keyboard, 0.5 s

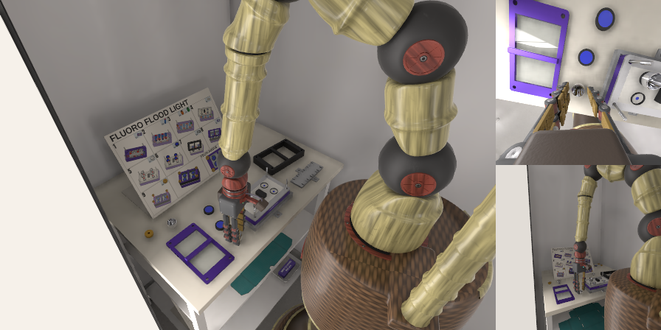R -33 735 540, 0 100 0, 45 0 89, 40. Base. Camera 775, 0 66 75, 100 0 0

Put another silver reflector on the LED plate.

> f8 x18
